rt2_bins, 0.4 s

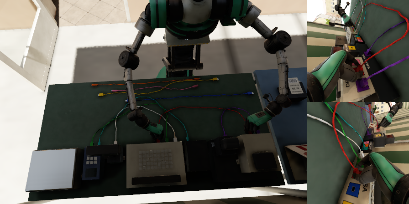R 651 -246 45, 62 5 -79, -2 100 5, 6, tips 15 32 124, 15 62 126, 7 45 62, -10 43 56, -22 42 51. L 663 251 130, 62 -6 -78, 3 100 -5, 6, tips 16 -33 124, 16 -63 126, 7 -45 62, -10 -43 56, -22 -42 50. Base. Camera 840 -269 1099, -37 1 -93, 7 100 -2

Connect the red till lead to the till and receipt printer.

0 128 128 128 128 128 128 225 129 124 128 128 132 128 128 128 128 128 128 128 128 128 128 128 128 128 128 128 128 226 128 132 127 128 124 128 128 128 128 128 128 128 128 128 128 128 128 128
